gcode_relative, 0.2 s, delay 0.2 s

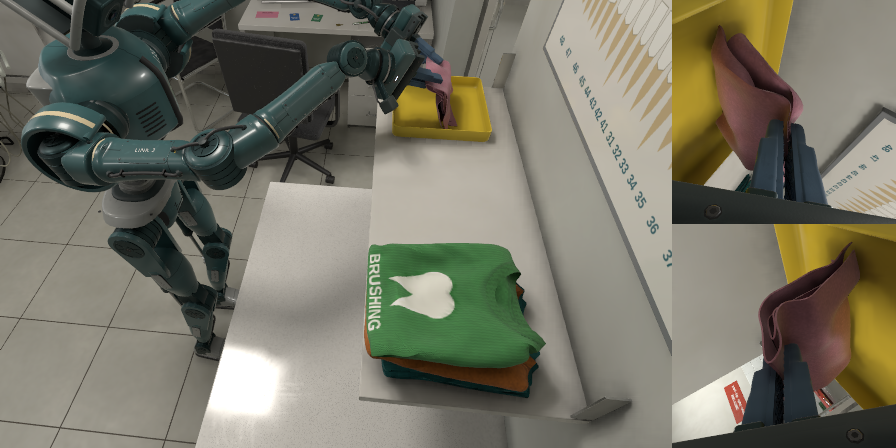R 747 -8 1337, 87 33 -38, -40 2 -91, 3. L 756 71 1334, 78 -52 -36, 40 -3 91, 4. Base. Camera 597 -778 1813, -5 62 -78, 100 7 0

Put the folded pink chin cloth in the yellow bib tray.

T1 G91 G1 X0.0 Y0.0 Z0.0 A0.0 B0.0 C0.0 S0.0
T2 G91 G1 X-0.3 Y0.1 Z-0.2 A0.3 B0.6 C0.1 S5.1
